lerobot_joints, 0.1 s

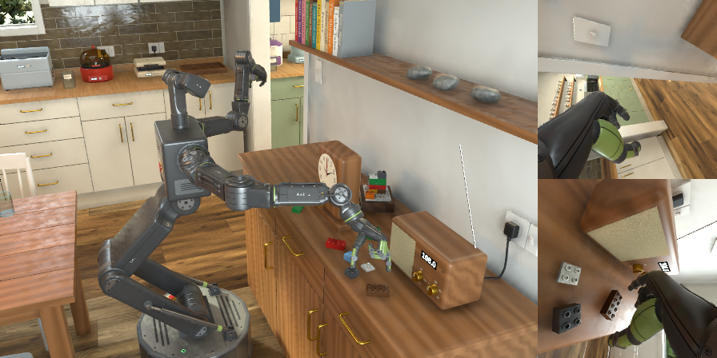R joints 117 79 -120 62 61 -58 6, 438 -762 72, -25 -46 -85, 90 -43 -4, 58, tips 15 -3 124, 15 96 125, 6 43 74, -10 40 66, -21 39 59. L joints 80 24 12 87 -23 -115 -55, 481 538 305, -8 61 -79, -99 -12 1, 26, tips 15 -18 124, 15 -75 126, 7 -43 74, -10 -40 66, -22 -39 59. Torso joints 331. Base. Camera -191 -1800 888, 27 87 -41, 95 -31 -2
{"right_j1.pos": 117.3, "right_j2.pos": 78.7, "right_j3.pos": -120.0, "right_j4.pos": 61.8, "right_j5.pos": 60.9, "right_j6.pos": -58.3, "right_j7.pos": 6.3, "right_grip.pos": 60, "right_thumb_x.pos": 15.5, "right_thumb_y.pos": -3.2, "right_thumb_z.pos": 124.4, "right_index_x.pos": 15.3, "right_index_y.pos": 96.3, "right_index_z.pos": 125.3, "right_middle_x.pos": 6.0, "right_middle_y.pos": 43.3, "right_middle_z.pos": 73.9, "right_ring_x.pos": -9.8, "right_ring_y.pos": 40.4, "right_ring_z.pos": 65.8, "right_little_x.pos": -21.4, "right_little_y.pos": 38.8, "right_little_z.pos": 59.5, "left_j1.pos": 79.6, "left_j2.pos": 24.0, "left_j3.pos": 11.6, "left_j4.pos": 86.6, "left_j5.pos": -22.6, "left_j6.pos": -114.6, "left_j7.pos": -54.6, "left_grip.pos": 27, "left_thumb_x.pos": 14.8, "left_thumb_y.pos": -17.9, "left_thumb_z.pos": 124.3, "left_index_x.pos": 15.0, "left_index_y.pos": -74.8, "left_index_z.pos": 125.6, "left_middle_x.pos": 6.5, "left_middle_y.pos": -43.3, "left_middle_z.pos": 73.7, "left_ring_x.pos": -10.1, "left_ring_y.pos": -39.9, "left_ring_z.pos": 66.1, "left_little_x.pos": -21.6, "left_little_y.pos": -38.7, "left_little_z.pos": 59.3, "t1.pos": 330.6, "forward.pos": 0.0, "left.pos": 0.0, "turn_left.pos": 0.0}

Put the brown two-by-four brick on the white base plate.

{"right_j1.pos": 112.2, "right_j2.pos": 75.5, "right_j3.pos": -119.3, "right_j4.pos": 51.3, "right_j5.pos": 66.1, "right_j6.pos": -51.4, "right_j7.pos": 1.6, "right_grip.pos": 60, "right_thumb_x.pos": 15.5, "right_thumb_y.pos": -3.2, "right_thumb_z.pos": 124.4, "right_index_x.pos": 15.4, "right_index_y.pos": 96.5, "right_index_z.pos": 125.2, "right_middle_x.pos": 5.7, "right_middle_y.pos": 43.4, "right_middle_z.pos": 73.8, "right_ring_x.pos": -9.8, "right_ring_y.pos": 40.4, "right_ring_z.pos": 65.4, "right_little_x.pos": -21.0, "right_little_y.pos": 38.9, "right_little_z.pos": 59.3, "left_j1.pos": 79.5, "left_j2.pos": 24.0, "left_j3.pos": 11.6, "left_j4.pos": 86.5, "left_j5.pos": -22.6, "left_j6.pos": -114.5, "left_j7.pos": -54.6, "left_grip.pos": 27, "left_thumb_x.pos": 14.7, "left_thumb_y.pos": -18.1, "left_thumb_z.pos": 124.3, "left_index_x.pos": 14.9, "left_index_y.pos": -75.0, "left_index_z.pos": 125.6, "left_middle_x.pos": 6.5, "left_middle_y.pos": -43.2, "left_middle_z.pos": 73.8, "left_ring_x.pos": -10.1, "left_ring_y.pos": -39.9, "left_ring_z.pos": 66.2, "left_little_x.pos": -21.3, "left_little_y.pos": -38.6, "left_little_z.pos": 59.2, "t1.pos": 330.6, "forward.pos": 0.0, "left.pos": 0.0, "turn_left.pos": 0.0}
